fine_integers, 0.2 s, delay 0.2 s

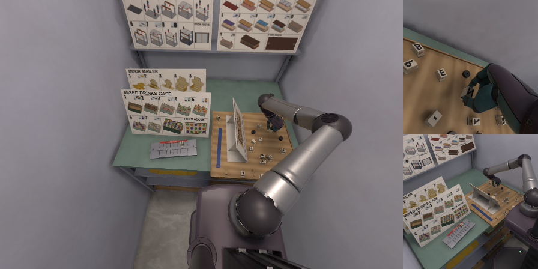R 564 -263 80, 0 0 -100, -38 -92 0, 9, tips 15 29 124, 15 63 125, 7 45 63, -10 42 56, -22 41 51. Base. Head 3 57. Camera 13 155 843, 54 3 -84, 5 -100 0
56375,-26346,7953,-30785,6092,68,934,1529,2928,12387,1545,6258,12528,686,4467,6276,-975,4192,5619,-2182,4149,5090,0,0,0,485,10009

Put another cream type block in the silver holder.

55807,-20308,13213,-30952,2039,-123,0,1715,4768,11804,1834,4451,11912,684,4476,6278,-991,4125,5638,-2112,4065,5159,-14,20,1,479,10007
